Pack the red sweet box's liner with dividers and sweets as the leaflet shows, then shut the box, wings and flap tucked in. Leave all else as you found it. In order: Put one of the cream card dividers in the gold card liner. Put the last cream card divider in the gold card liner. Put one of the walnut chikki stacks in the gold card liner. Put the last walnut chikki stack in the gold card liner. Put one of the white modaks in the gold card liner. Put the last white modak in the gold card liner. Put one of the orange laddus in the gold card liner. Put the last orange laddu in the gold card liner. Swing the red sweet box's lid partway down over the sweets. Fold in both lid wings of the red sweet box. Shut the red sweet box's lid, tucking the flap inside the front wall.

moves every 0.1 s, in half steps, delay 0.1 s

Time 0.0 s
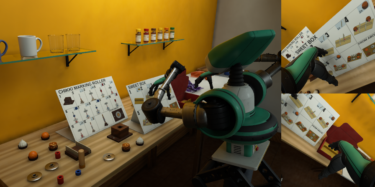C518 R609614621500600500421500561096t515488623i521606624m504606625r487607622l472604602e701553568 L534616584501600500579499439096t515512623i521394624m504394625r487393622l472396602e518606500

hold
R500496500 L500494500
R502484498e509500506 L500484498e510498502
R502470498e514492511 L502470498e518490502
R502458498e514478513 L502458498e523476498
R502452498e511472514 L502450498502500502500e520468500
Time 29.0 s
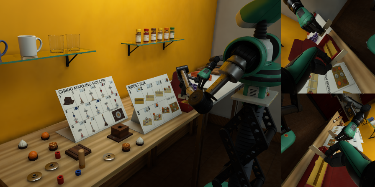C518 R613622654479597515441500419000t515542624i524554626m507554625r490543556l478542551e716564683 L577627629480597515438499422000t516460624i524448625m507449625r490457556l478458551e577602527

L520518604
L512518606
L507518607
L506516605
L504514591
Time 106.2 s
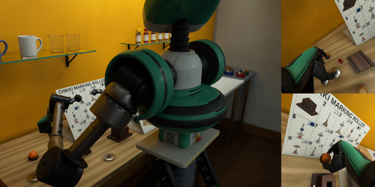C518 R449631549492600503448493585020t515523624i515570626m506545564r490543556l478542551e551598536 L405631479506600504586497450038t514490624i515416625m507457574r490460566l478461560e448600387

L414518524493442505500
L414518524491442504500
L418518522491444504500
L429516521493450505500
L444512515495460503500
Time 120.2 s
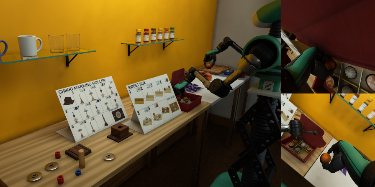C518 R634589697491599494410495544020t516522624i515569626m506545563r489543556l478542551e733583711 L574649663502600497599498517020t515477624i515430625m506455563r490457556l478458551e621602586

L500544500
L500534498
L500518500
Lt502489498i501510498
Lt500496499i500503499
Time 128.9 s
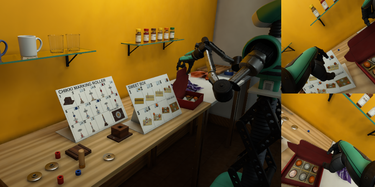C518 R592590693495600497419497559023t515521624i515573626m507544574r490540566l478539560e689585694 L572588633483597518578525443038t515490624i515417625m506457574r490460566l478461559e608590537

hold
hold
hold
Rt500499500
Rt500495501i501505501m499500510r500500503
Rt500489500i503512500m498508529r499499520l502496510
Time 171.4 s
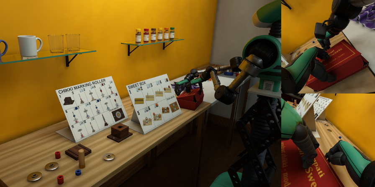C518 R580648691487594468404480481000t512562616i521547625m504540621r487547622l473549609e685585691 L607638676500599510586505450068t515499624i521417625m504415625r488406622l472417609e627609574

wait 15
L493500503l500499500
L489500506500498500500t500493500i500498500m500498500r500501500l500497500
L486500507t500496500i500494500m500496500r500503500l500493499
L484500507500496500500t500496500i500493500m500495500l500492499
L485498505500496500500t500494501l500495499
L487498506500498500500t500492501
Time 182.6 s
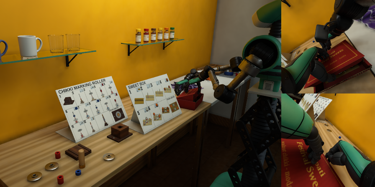C518 R580648691487594468404480481000t512562616i521548625m504540621r487547622l473549609e685585691 L604638678502600509588503452072t515497624i521410625m504410625r488409622l472408608e626608577

L500508498504500509500
L505516495506500513500
L507520493509500516500
L510522492509500516500t500491500
L509522494509500514500t500493500m499500501
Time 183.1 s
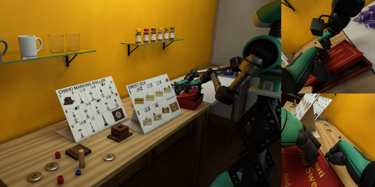C518 R580648691487594468404480481000t512562616i521548625m504540621r487547622l473549609e685585691 L605641677493599514587513452070t515494625i521410625m505409625r488409622l472408608e628609574

L509520494506500511500m499501501
L512514492t499495500m499503501
L512510492498500498500t500496500
L512506492493500486500t500497500m500506501
L512504492488500477500m500502500
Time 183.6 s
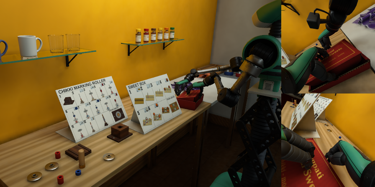C518 R580648691487594468404480481000t512562616i521547625m504540621r487547622l473549609e685585691 L608643676488598516586518453073t515494625i521408625m504403625r488409622l472408608e630611570

L512504492487500475500t500495500i500504500r500504500l500502501
L512508492487500475500t500490500i500506501m500506500
L509510494488500479500t501485499i500509500m500508500
L509510496491500484500t501491499i500505500
L505510497494498489500t500511500i500496500m500508501r500498500l500498499
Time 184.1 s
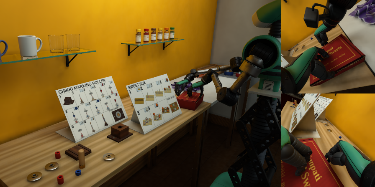C518 R580648691487594468404480481000t512562616i520547625m504540621r487547622l473549609e685585691 L611644674504600508588500452057t516482624i521416626m504404625r488412622l472410609e630611573

L504510499t499516500i500493500r500497500
L502510498m500507501
Lm500507501
Lm500508501
Lm499508501
Lm499509501
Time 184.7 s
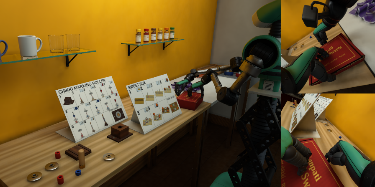C518 R580648691487594468404480481000t512562616i520547625m504540621r487547622l473549609e685585691 L611645674506600507588498452073t515497624i521410626m504407625r488410622l473411609e630611574

Lm499509501
Lm500510501
Lm500510501
hold
Lm500510500
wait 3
L505510497m500505501
hold
Lm499504501
Lm499503501
hold
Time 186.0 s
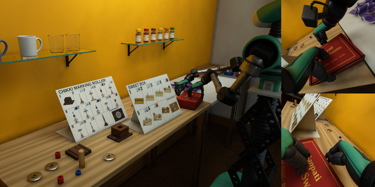C518 R580648691487594468404480481000t512562616i520547625m504540621r487547622l473549609e685585691 L611645674506600507588498452071t515497624i521410626m504412625r488410622l473411609e630611574

Lm500502502
hold
hold
Lm500501501
hold
Lm500500501
hold
Lm500499501
hold
hold
Lm500499501
Lm500498501
hold
hold
Lm500498501
Lm500497501
hold
hold
hold
hold
Lm499497502
hold
Lm499496502
Lm500496502
hold
hold
hold
Lm500495501
hold
hold
hold
Lm500495501
hold
hold
hold
Lm500494501
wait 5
Lm501494501
hold
hold
hold
Lm500494502
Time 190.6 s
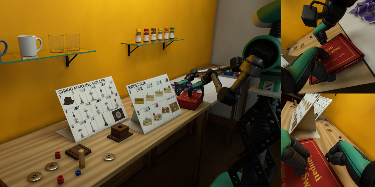C518 R580648691487594468404480481000t512562616i520547625m504540621r487547622l473549609e685585691 L611645674506600507588498453072t515497624i521410626m504410625r488410622l473410609e630611574

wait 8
Lm500493501
hold
hold
hold
L505506497504500509500e497502485
L509504496512500523500
L509508496516500532500
L511510496520500533500m500502500
L509512496520502533500m500505499
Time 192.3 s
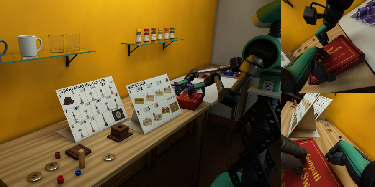C518 R580648691488594468404480480000t512562616i520547624m504540621r487547622l473549609e685586691 L612646674493599513587513453075t515497624i521410626m504403626r488409622l473410609e631612570

R502498498 L504512499517502530500m500506499
R505498497 L495510503510500520500
R507500497 L489508506504500509500
R507500497 L486502509
R507500497 L484500507
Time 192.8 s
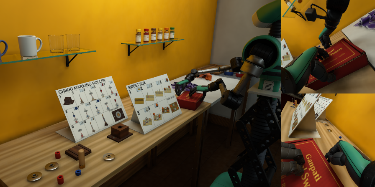C518 R581648691487594468404480481000t512562616i521547625m504540621r487547622l473549609e687586692 L611648674473593525582536456075t514499624i521410625m504410625r488409622l473410609e633613566

R507500497 L487500506t501496501
R507500495 L487500504t501494501
Lt501492501
Lt501489501
Lt501487501
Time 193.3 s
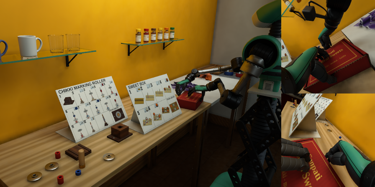C518 R581648690487594468404480481000t512562616i521548625m504540621r487547622l473549609e688587693 L609648675473593524582535455079t515504624i521410625m504410625r488409622l473410609e632613566

Lt501486501
Lt501485501
L493500503t501484501
Lt501483501
Lt501482501
Lt501481501
Lt501480501
Lt502479500
Lt502478500
Lt502477500
Lt502477500
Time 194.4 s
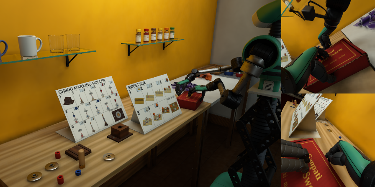C518 R581648690487594468404480481000t512562616i521549625m504540621r487547622l473549609e688587693 L610648675474593524582535455076t515500624i521410625m504410625r488409622l473409609e632613566

hold
Lt502477500
Lt502476500
Lt502475500
hold
Lt502475499
Lt502474499
hold
Lt501474499
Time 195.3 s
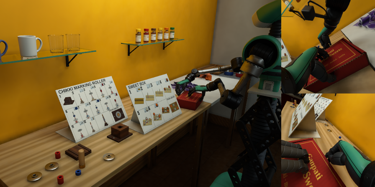C518 R581648691487594468404480481000t512562616i521549625m504540621r487547622l473549609e688586693 L610649675474593524582535455074t515498624i521410626m504410625r488409622l473409609e632613566

hold
Lt501474499
hold
R500504498 L494496499
R491502502 L503494495t501474499
R484490507 L510488490t501475499
R484472511 L517476485t500479498i500501500m500501500r500501500l500499500e498500489
R493448515t505505497i499487494m500500501r500501500l500501500 L522458480t500489499i500499500m500499500r500499500l500498499e494498487
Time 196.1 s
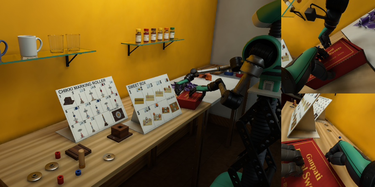C518 R579647692487594468404480481000t512562616i520548625m504540621r487547622l473549609e684584690 L612647674473593524582535455057t516482625i521410626m504409625r488409622l473409609e633613565

R508424522t504495503i500495497m500505502r500502500l500503500 L523438474t500495499i500505500m500504500r500504500l500499500
R526410532t503480507i501507501m500512503r500507500l501505499 L521422467497500495500t499517501i500501500m500501500r500501500
R541406539t502473509i500512502m499515504r500513501l499510500 L514412460494500489500t499520501i500502500m500502500r500502500l499499500
R553408543t501475508i501510502m499510503r500507500l499507500 L511406457493500486500i500499500l500502501e485494495
R557410542t501476509i500511503m499513506r500505500l500506500e564470556 L507404453491500486500t500510500l499500500e483492503
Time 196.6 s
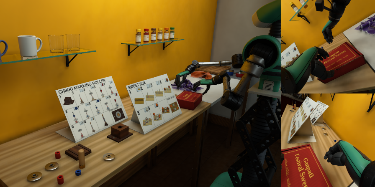C518 R584627699487594468404481481000t514562615i521546622m505542619r487557622l473557609e696579704 L616630666477595523584531455062t515489625i521412626m504412625r488412622l472407608e631612561

R565420541t501473509i501513503m499516506r500502499l500504500e568470548 L505410456491500486500t500506500i500497500m500497500r500497500l500499500e486492511
R575436543500498502500t502475510i501513504m499518507r500504500l500506500e575476541 L504420460493500486500t500509500i500492500m500492500r500492500l500494498e491494516
R587452546t501472510i501514504m499517507r500502500l500503500 L505446473494500491500e493496517
R595460545m498519507r500503500l500503500 L503474486
R593466543i501515504m499515507r500501500l500501500
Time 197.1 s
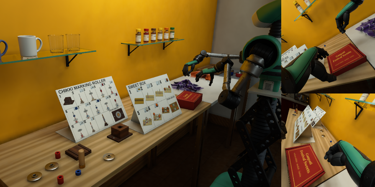C518 R604611709487594469404480481000t514562614i521545621m505542617r487561622l473564609e717573714 L618611656487598518586520453082t515501625i521405626m504405625r488405622l473405607e628611563

R582470539t501470510i501517504m499520508r500507500l500506500 L500498500
R556480525t500464510i501527505m498528509r500509500l500511500
R526490513t498456511i502531506m499535509r500515500l500512500
Rt499456511i501532506m499540509r500518500l500517500
Rt497447512i500540507m499541510l500517499
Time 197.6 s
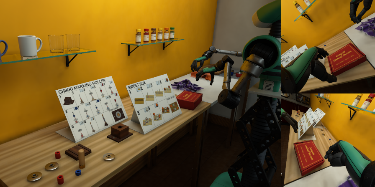C518 R618605716487594468404480481000t514561613i521547619m505544615r487571622l473574609e728571716 L618611656487598517586520453083t515502625i521404626m504404625r488404622l473405607e628611563

Rt497446511i502538507m498538511r500514500l500514499
Ri502540508
Rt497447512
R502498498t497447512m499535512
hold
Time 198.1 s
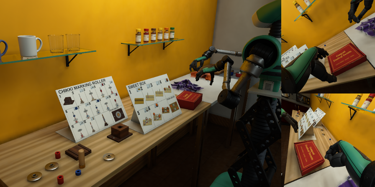C518 R618605716487594467404480480000t515560613i521547618m504549613r487591622l472593608e727571716 L618611656487598517586520453083t515502625i521404626m504404625r488404622l473405607e628611563

hold
hold
hold
Rm498534512
hold
Rm499534512
hold
Rm498534512
Rm499534512
hold
hold
hold
hold
hold
Rm498534512
hold
Rm499534512
Rm498534512
Rm499534512
hold
hold
hold
Rm498534512
hold
Rm499534512
Rm498534512
Rm499534512
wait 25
Rt497443512i503545508m499541511r500506500l500505498
Rt498438513i501549509m498546512r500510500l500509496
Rt497434511i501552507m498548513r500513500l500509495
Rt499440510i501545503m499545512r500510499l499507496
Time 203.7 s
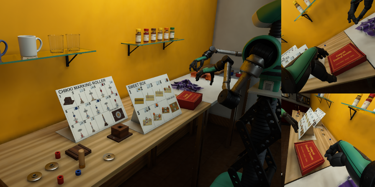C518 R619605716487594467404480480059t512514627i523589629m502587625r487601622l473600604e728571716 L618611656487598517586520453083t515502625i521404626m504404625r488404622l473405607e628611563

Rt503474496i498517496m502519500
Rm502511499l499504498
hold
hold
hold
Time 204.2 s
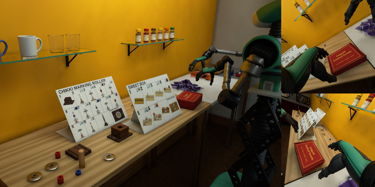C518 R619605716487594467404480480096t515489623i521604625m504606625r487607621l472604603e728571716 L618611656487598517586520453083t515502625i521404626m504404625r488404622l473405607e628611563

hold
hold
hold
hold
hold
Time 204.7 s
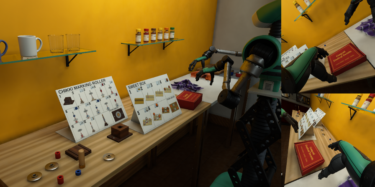C518 R619605716487594467404480480096t515488623i521604625m504606625r487607621l472604602e728571716 L618611656487598517586520453083t515502625i521404626m504404625r488404622l473405607e628611563

hold
hold
hold
hold
hold
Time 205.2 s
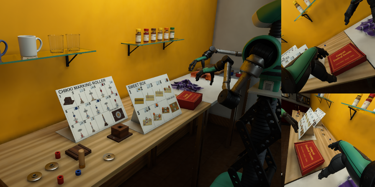C518 R619605716487594467404480480096t515488623i521604625m504606625r487607621l472604602e728571716 L618611656487598517586520453083t515502625i521404626m504404625r488404622l473405607e628611563

done
